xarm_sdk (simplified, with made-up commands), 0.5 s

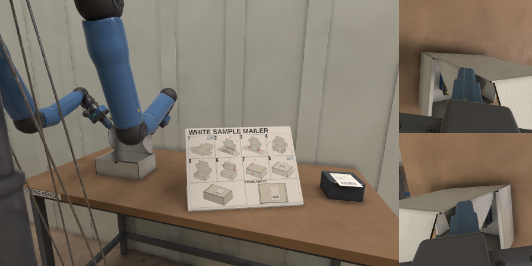R 559 -118 1052, 32 52 -79, -2 -83 -55, 0. L 577 123 1051, 24 -55 -80, -10 -83 55, 0. Base. Camera -483 -608 1296, 95 23 -22, 23 -97 -1
right.set_servo_cartesian([559.3, -117.9, 1051.9, -145.0, -14.8, -11.4])
right.set_gripper_position(0)
left.set_servo_cartesian([576.5, 122.6, 1051.4, 145.5, -14.8, 3.1])
left.set_gripper_position(0)
base.move(0.0, 0.0, 0.0)

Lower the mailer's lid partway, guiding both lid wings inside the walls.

right.set_servo_cartesian([510.2, -110.9, 1036.7, -141.4, -26.7, -11.9])
right.set_gripper_position(1)
left.set_servo_cartesian([527.2, 123.3, 1036.3, 141.4, -26.5, 3.8])
base.move(-0.1, 0.1, 0.0)
